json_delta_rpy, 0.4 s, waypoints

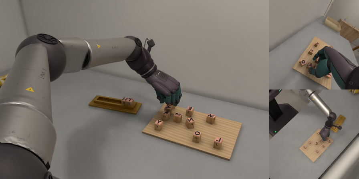R 747 50 63, 20 0 -98, 1 -100 0, 18, tips 15 24 124, 15 70 126, 6 43 74, -10 40 66, -21 39 59. Base. Camera -42 -206 589, 78 38 -50, 43 -90 -2

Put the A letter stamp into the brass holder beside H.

{"arm": {"position": {"x": 1.4, "y": 0.8, "z": -22.7}, "rotation": {"roll": 0.3, "pitch": -0.5, "yaw": 0.0}, "grip": 0.11, "thumb": {"thumb_x": 0.0, "thumb_y": 5.0, "thumb_z": 0.0}, "index": {"index_x": 0.0, "index_y": -6.0, "index_z": 0.0}, "middle": {"middle_x": 0.1, "middle_y": 0.3, "middle_z": -0.6}, "ring": {"ring_x": 0.0, "ring_y": -0.1, "ring_z": 0.0}, "little": {"little_x": 0.2, "little_y": 0.0, "little_z": 0.1}}, "base": {"forward": -0.1, "left": -0.1, "turn_left": 0.0}}
